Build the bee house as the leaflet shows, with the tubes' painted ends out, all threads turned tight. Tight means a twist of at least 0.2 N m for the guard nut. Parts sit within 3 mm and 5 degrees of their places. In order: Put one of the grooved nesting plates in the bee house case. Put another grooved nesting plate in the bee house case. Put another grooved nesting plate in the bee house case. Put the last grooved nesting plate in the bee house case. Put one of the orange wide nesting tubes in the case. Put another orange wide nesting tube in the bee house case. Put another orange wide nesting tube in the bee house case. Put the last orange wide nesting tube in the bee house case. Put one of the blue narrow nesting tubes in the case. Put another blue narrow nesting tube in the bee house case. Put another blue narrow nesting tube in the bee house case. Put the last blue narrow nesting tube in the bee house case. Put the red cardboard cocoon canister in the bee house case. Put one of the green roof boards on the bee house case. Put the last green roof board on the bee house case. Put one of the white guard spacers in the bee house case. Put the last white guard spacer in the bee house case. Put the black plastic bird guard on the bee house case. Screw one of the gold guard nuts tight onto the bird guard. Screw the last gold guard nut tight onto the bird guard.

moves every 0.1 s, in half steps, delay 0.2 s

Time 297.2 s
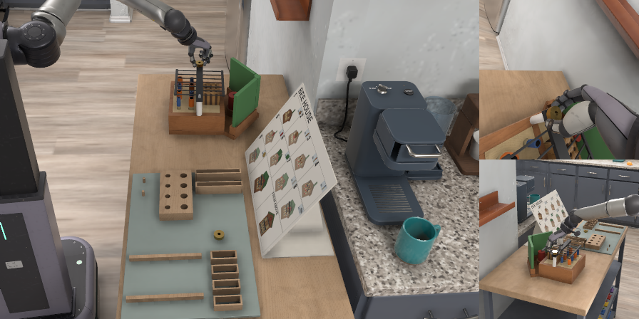C541 R480734643499600500589501545020t512523604i520555605m505556605r492536547e391662637

R499500498501596498500e473608527
R499500498500604500500
R499500498500616500500
R499500496500626500500e552586493
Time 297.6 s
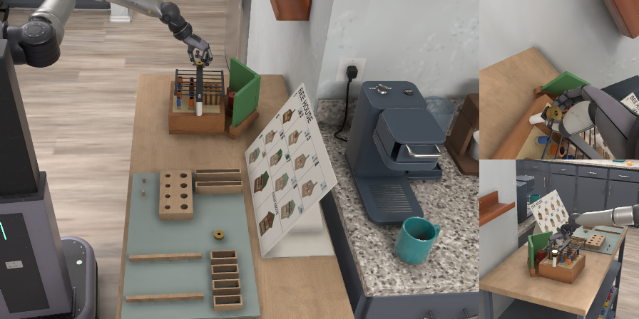C541 R480734643499600500599501489020t513524604i520555605m505556605r492536547e383672641

R497500495499632498500
R497498495499618498500
R497498495499590498500
R497498495500540500500t501508498i499496499m500496499
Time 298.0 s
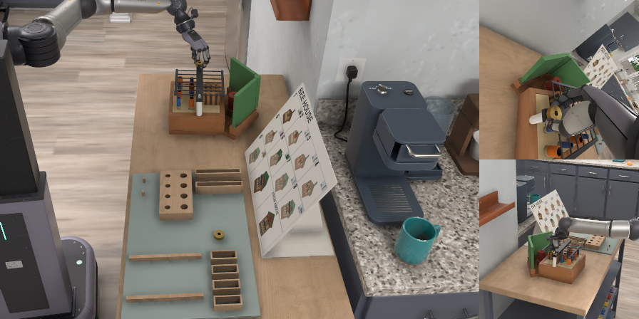C541 R480734643499600500568501427020t513524604i520555605m505556605r492536547e389687641

R497498495502482501500t500501500i500501500m500500501e493508502
R497498497503430503500t500499500i500502500m500502500
R495500496504392501500t500498500i500503500m500503500
R497500497502390501500t499497500i500504500m500504500
